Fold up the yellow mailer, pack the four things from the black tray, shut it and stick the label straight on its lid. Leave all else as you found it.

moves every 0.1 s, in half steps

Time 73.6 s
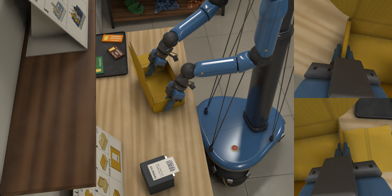C551 R469890599447582481466500594006e561820656 L491890543451584476467507594017e596820556

L503530500497498503500
L501516501503498506500
L501506501507498507500
L500502500
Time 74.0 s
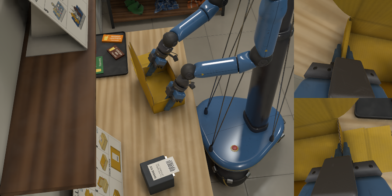C551 R469890599447582481466500594006e562821657 L491890543450584480466503594015e597821556

L500502500500500506508
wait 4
L501504501499502501508
hold
hold
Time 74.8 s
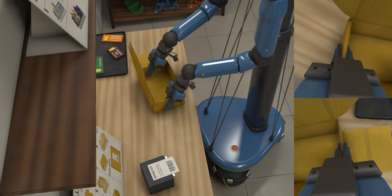C551 R469890599447582481466500594006e562820657 L491890543449584480466502594015e598821556

R500500497499500499539 L501504499497500503490
hold
L500504500497500503493
R500500497500498500500 L500504500497500503493
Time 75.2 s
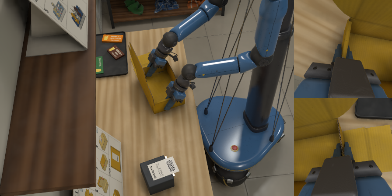C551 R469890599447582480466500594021e562820657 L491890543449584481466501594013e598821556

L500504500497500503493
hold
hold
hold
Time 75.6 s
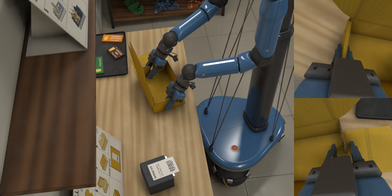C551 R469890598447582480465500594045e562820657 L491890543449584481466501594013e598821556

R501488501496500493500
R504468504491500480500 L499506499
R506454503485500472500 L497506494
R506448494485502469500 L493504485497502503500
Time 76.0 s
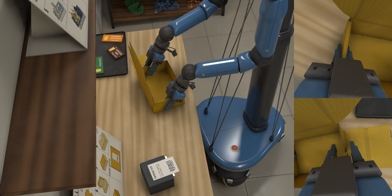C551 R470885599455586476465508594045e561820657 L491890543449584481466501594013e598821556

R507452490484504471500 L490504473497506503500
R507460490481504471500 L485506463497508503500
R506474494480504472500 L482504458497510503500
R504488504476504476500 L482504455497512503500
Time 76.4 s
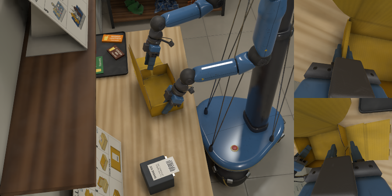C551 R472875598476590463473531591045e557820655 L488890537448584484472501596013e595821556

R507500510474506481500 L482504452497512503500
R509504511473506482500 L481504451497512503500
R510504513471504483500 L480504452497512503500
R512506514471504483500 L481504454497512503500
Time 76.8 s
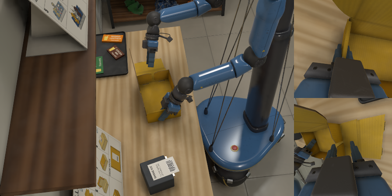C551 R474875600487582445482553583045e557820657 L484890527447584488480501598013e589820554

R512508522471504483500 L482506455497510503500
R512510534473504485500 L482506458497510503500
R509516548480504489500 L485506466497510503500
R504524562489504494500 L490506473497508503500
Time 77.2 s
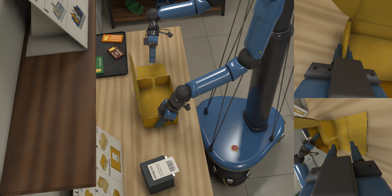C551 R476877607493572431491568572045e558820659 L480890520446584492487501599013e583820551

R497532572496504499500 L494506480
R494534581 L496506487
R494528567 L496506493503502503500
R496522533 L499506496510502504500
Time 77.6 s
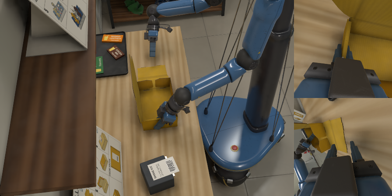C551 R476883623492569428493572569045e556820660 L479890517446584493490501599013e582819550

R499514507 L500506494518500504500
R499506496 L500506494524500504500
R500500486 L500506494526500505500
R500498475 L500506494524500504500
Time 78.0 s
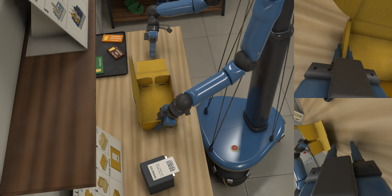C551 R476886624492570429493571570045e556820660 L479890516444583508490484598013e579819547

R501500465 L499506496517502503500
R505502455
R504500456 L500506500499500501500
R504496467 L500506500492500500500
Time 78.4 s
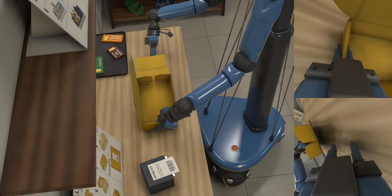C551 R476886616492570429493571570045e557820659 L479890515444582513490477597013e578818546

R501494479 L500506503486500500500
R501494484 L500506503479500499500
R500492486 L499506504475500500500
R501492484 L499506504473502499500
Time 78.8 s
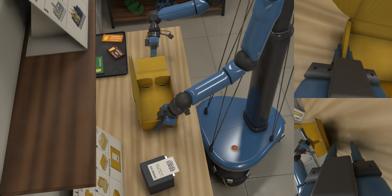C551 R477884612492570429493571570045e557820659 L479890516445583500490493599013e580819549

R498494487 L500506503480502500500
L500506503490502502500
R499498499
hold
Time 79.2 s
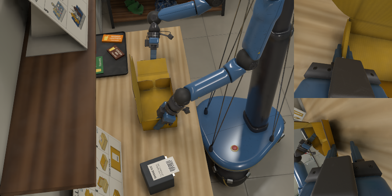C551 R477884610492570429493571570045e558820659 L479890516446584494490501600013e582819550

hold
hold
R500480475
R501460448500498500500
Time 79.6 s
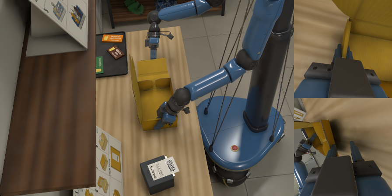C551 R477882608492570429493571570045e558820659 L479890516446584494491501600013e582819550

R502456438
R505464435
R506466433
R506470433
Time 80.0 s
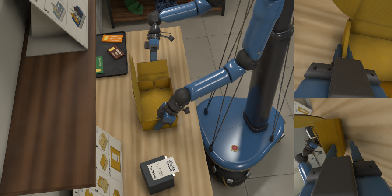C551 R478873595493570429493571570045e558820657 L479890516446584494490501600013e582819550

R506478431
R506488431500500500500 L500506500
R506506433508500500500
R505520441516500501500
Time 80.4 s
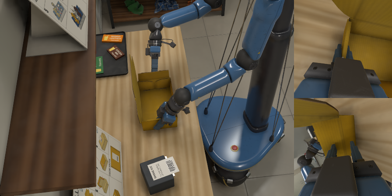C551 R479871579493572431493568572045e555820654 L479890516446584494491501600013e581819550

R498524459524500504500
R490520476530502507500
R487518487531504508500
R487516493531504511500
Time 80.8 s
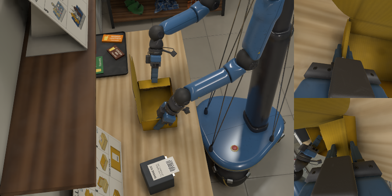C551 R478875573488584447491552585045e550819649 L479890516446584494490501600013e581819550

R489514494533504512500
R490512496531506514500
R491516497529506517500
R491520497529504519500
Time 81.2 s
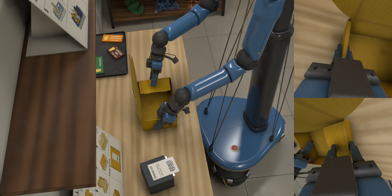C551 R476878572477592469490530595045e548818644 L479890516446584494490501600013e581819550

R493524499527504521500
R493526499526504522500
R493532499523504525500
R492534500517502525500
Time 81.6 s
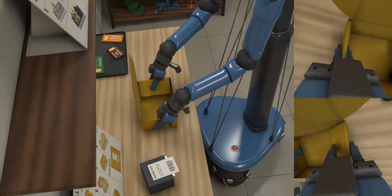C551 R475883572460591488490508599046e549817639 L479890516446584494490501600013e581819550

R494524500510500515500
R497512500501500504497
R499504499500500500509
R499504499500500500500
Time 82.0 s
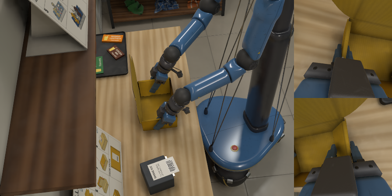C551 R474885572454588492489503599044e549816638 L479890516446584494490501600013e581819550

hold
hold
hold
hold
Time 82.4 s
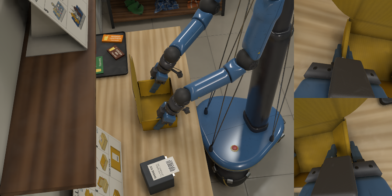C551 R474885572453588492489504599045e549816638 L479890516446584494490501600013e581819550

R497508509504500504490
R496512518510500513490
R496514524512500514460 L500502500
R495512523512500514462 L500500500
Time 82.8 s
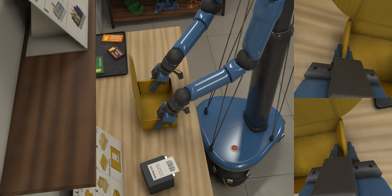C551 R474887574446584495489498599026e550817639 L479890516446584494490501600013e582819550

R497510520
hold
R500512506510502501500
hold
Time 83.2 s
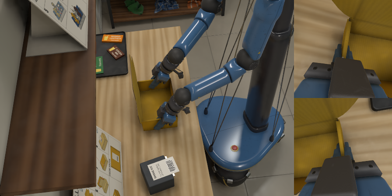C551 R473887576444583497489497599013e551817640 L479890516446584493490501599013e582819550

hold
R500508508507502501508
R500504511
hold
R499506507
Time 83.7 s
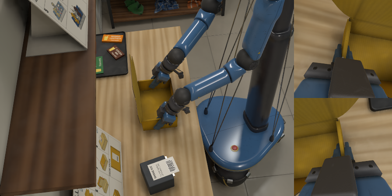C551 R473887577444583498490495599014e552817640 L479890516446584494490501600013e582819550

R500516506
R502530507503500500508
R503540508
R504542510
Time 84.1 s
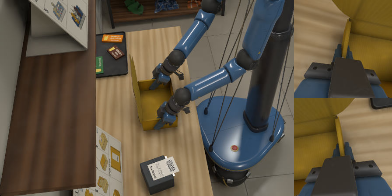C551 R474890577444583498490495599015e551817639 L479890516446584494490501600013e582819550

R503536508504500499508
R503528508
R500514506497500503500
R500502503490500504500
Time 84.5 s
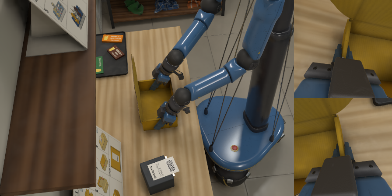C551 R474890576446584496490498599015e551817640 L479890516446584494490501600013e582819550

R500500503492500506508
L499500499
R500502503500498503500
R500504503500498503508
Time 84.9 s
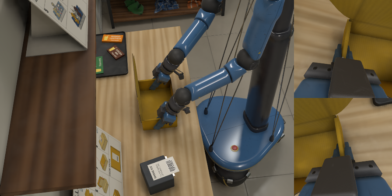C551 R474890576445583494490500600014e552818641 L479890516445583494491501600013e582819550

hold
hold
R500504503499498501521 L499500499497500500522
R500502503
L499498499499500501500
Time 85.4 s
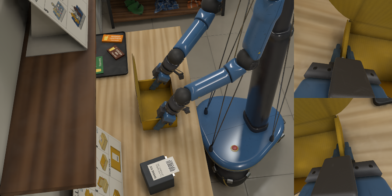C551 R474890576445584494490500599014e552818641 L479889516445583493491502600020e582819550

R500500503
L500498500
R501494501 L501492501
R507468501 L509464503500498500500
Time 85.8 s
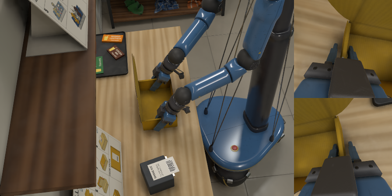C551 R474888577445583494489500599035e552818642 L479888516445583493490502600035e583819550

R510436501 L517432503
R511418511500500500500 L521410504500498503500
R506416528501500499500 L524400507499496507500
R491426561501500496500 L527386507497492511500
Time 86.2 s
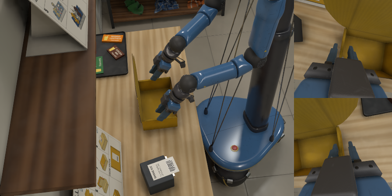C551 R476873580445583494489500599035e556819647 L483870517443582491488502599035e590820554

R476438591501498493500 L527376507497490517500
R467446605501498493500 L526370508496490521500
R467452602501498493500 L526368508496488521500
R481470562 L527368510496488521500
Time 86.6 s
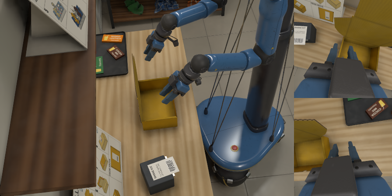C551 R470859603450586493487501599035e561820655 L490838519431571483478502598035e600820558

R493490521501500499500 L527368507496490521500
R499500501 L528368505496490521500
L526378505496490521500
L516426504496492513500
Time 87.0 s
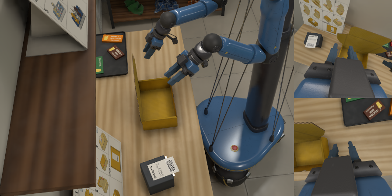C551 R469859603450587493487500599035e561820656 L497811520423559475471502596035e604820559

L503476503499498504500
hold
hold
hold
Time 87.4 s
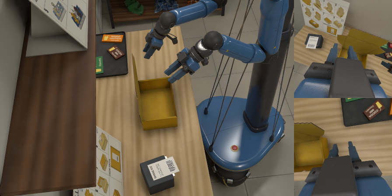C551 R469859603450587493487500599035e561820656 L496810521423559475471502596035e604820559

L501500499
B499499503
B497496512
B493491525
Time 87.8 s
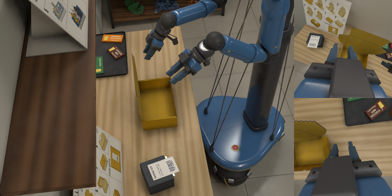C551 R470859601451587492485500599035e560820656 L499810519424559473468501595035e605820560

B490486538
B487483549
B485480558
B483477565
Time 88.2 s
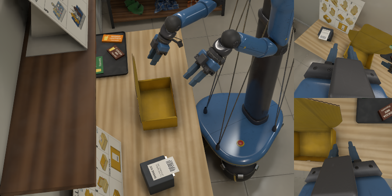C551 R477859590452587484469500595035e558820658 L520810514429559461453502588035e616820570

B483475570
B482474573
B482474572
B483476568
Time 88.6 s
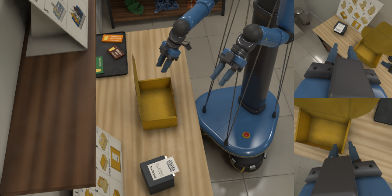C551 R489859577457587474449500586035e553820661 L547810512439559446435501576035e629820588

B485478563
B486480556
B488484546
B491489534
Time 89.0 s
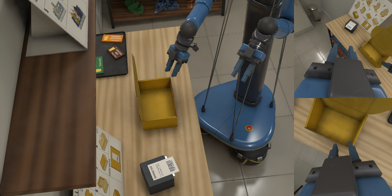C551 R500859570462586467436500576035e548820663 L567810515448558437423502564035e636820604

B495493522
hold
hold
hold
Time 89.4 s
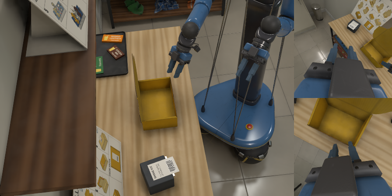C551 R501859568463587467434500575035e547820663 L570810515450559436422502562035e637820607

hold
hold
hold
hold
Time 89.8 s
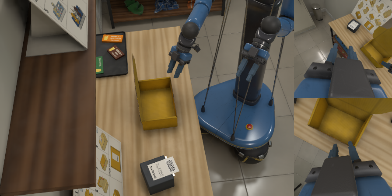C551 R501859568463587467434500575035e547820663 L570810515450559436422502562035e637820607

hold
hold
R476488530504520487540
R453476563507540476540
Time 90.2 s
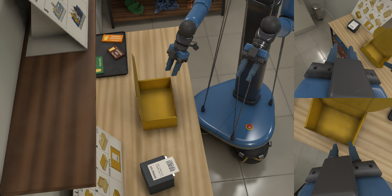C551 R498857573465589472442503581035e547820662 L570810515450559436422501562035e637820607

R444472574508544472540
R444472577509546470540
R446472576508546472540
R446472573507546476536
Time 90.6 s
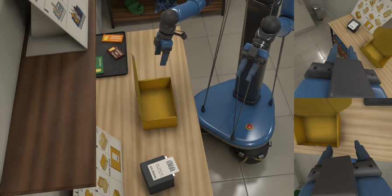C551 R486851589478597487474507596079e543820659 L570810515450559436422502562035e637820607

R447468571500546480500
R447466571494546486500
R442470572494548489500
R432474567494548489500
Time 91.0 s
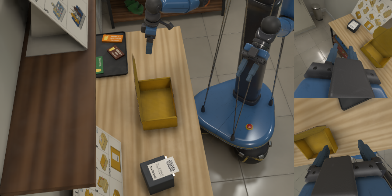C551 R473844605485598489511512599094e538819659 L570810515450559436422501562035e637820607

R417480553494550492500
R402484538494552494500
R394482525494552494500
R391478517491552494500
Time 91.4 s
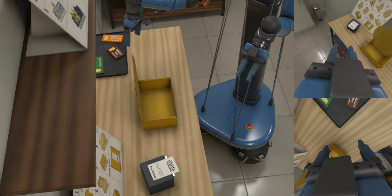C551 R451840613487599489549516586094e525816655 L570810515450559436422502562035e637820607

R391476514493552493500
R391476514496552490500
R394476514497552486500
R396478513498550482500
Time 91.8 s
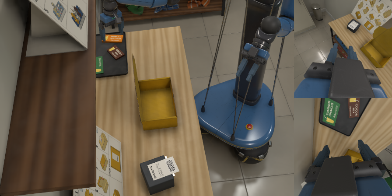C551 R427835616493599490580511558094e504806650 L570810515450559436422502562035e637820607

R397478511500550480500
R398478510500550483500
R403478511500548489500
R408478511498544493500
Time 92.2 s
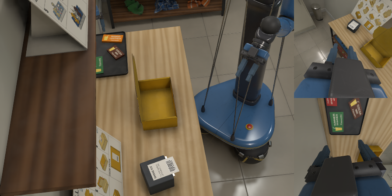C551 R405831619502600491597500524094e481787648 L570810515450559436422502562035e637820607

R435484507497532497500
R473492502499514501500
hold
R501498499
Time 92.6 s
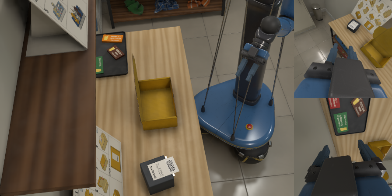C551 R399830620502599490599500514094e474777648 L570810515450559436422502562035e637820607

hold
hold
R500502500
R500508500e500506500 L500506500e500506500
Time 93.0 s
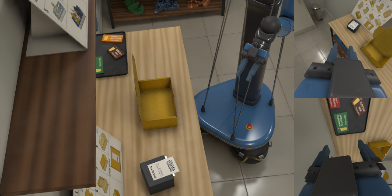C551 R399830620501599490599500514094e474778648 L570810515450558436422502562035e637820607

R500516500e500516500 L500516500e500518500
R500526500e500528500 L501526501e500528500
R500534500e500536500 L500536500e500536500
R500544500e500540500 L500546500e503540503
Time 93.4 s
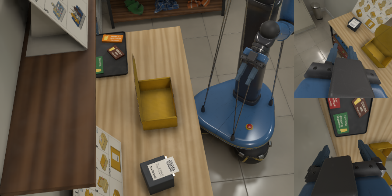C551 R399837620501599490599500514094e474783648 L570817515450559436422502562035e637826607

R500550500e500542500 L500550500e503540506
R500548500e500540500 L500546500e501540504
R500542500e500540500 L500540500e501540501
R500536500e500540500 L501536501e499540499
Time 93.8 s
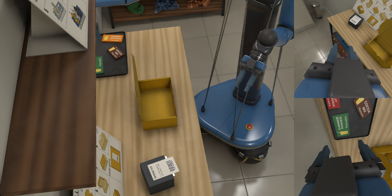C551 R398847620501599490599500514094e474792647 L570828515450559436422502562035e638835608

R500536500e500540500 L501536501e499540499
R500538500e500540500 L500540500e500540500
R500542500e500540500 L500542500e500540500
R500538500e500540500 L500538500e499540499
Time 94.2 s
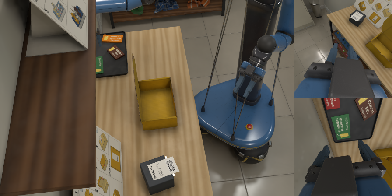C551 R398857620501599490599500514094e474801647 L570837515450559436422502562035e638844608

R500538500e500540500 L500538500e499540499
R501540501e500542500 L500540500e500540500
R503538500e500540500 L500540500e500540500
R500536500e500538500 L500536500e500540500
